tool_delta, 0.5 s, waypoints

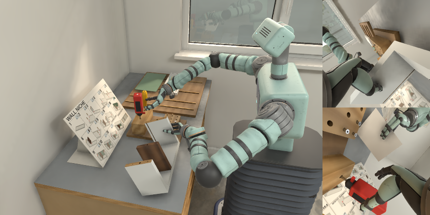R -88 724 1217, -94 34 -1, 2 1 -100, 75, tips 13 -5 105, 20 83 105, 6 83 105. L 11 788 1065, -92 31 23, -24 0 -97, 11, tips 4 -23 103, 19 -47 105, 6 -47 106. Base. Camera 912, -1 52 85, 100 2 0

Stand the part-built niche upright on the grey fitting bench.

R500500500500500500499t500500500i500501500m500500500 L519502469504477502489t507458476i496520489m498523485 B500500500
